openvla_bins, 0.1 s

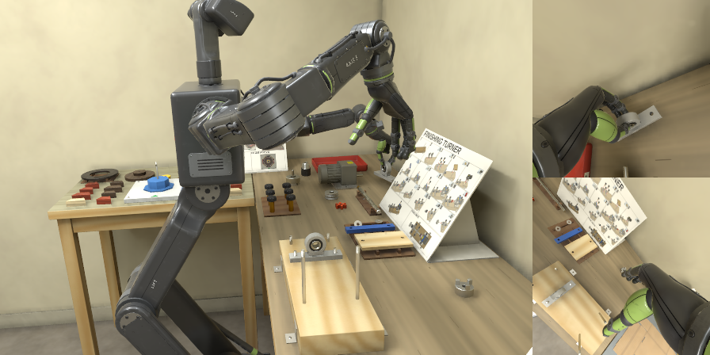R 233 -66 987, -29 94 17, 90 20 39, 96, tips 15 -12 123, 21 106 124, 4 106 125, -13 107 122, -28 104 102. L 466 -59 1803, 5 95 30, -95 14 -29, 13, tips 15 -32 124, 23 -60 125, 6 -60 125, -10 -40 60, -21 -39 54. Base. Camera 1407, -5 -95 -29

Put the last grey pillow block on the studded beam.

128 128 128 128 128 128 255 128 128 128 128 128 128 128 128 128 128 128 128 128 128 128 120 123 114 129 138 132 0 128 128 128 128 128 128 128 128 128 128 127 127 128 127 127 128 128 128
